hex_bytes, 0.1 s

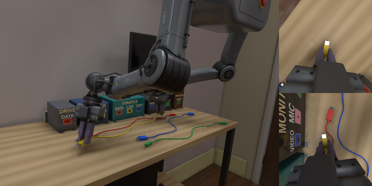R 141 310 1083, 19 94 28, 83 0 -56, 16. L -177 307 655, -11 94 -32, -95 0 33, 16. Base. Camera 347, 1 19 98, 100 -6 0

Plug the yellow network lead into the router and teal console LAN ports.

7FA7EF7BA8377FF770FFF7E48137BB7B67FF8D2FFF800800800
